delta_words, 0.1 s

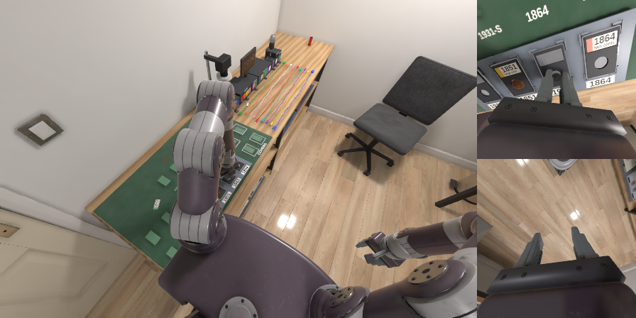R 484 773 93, 0 100 1, -52 -1 86, 57. L -51 803 438, 0 100 0, 85 0 53, 18. Base. Head 31 56. Camera 1653, 0 83 56, 100 0 0

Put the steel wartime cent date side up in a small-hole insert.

R right 0 tipaway 0 L left 1 down 1 tipaway 0 close 2 B500500500
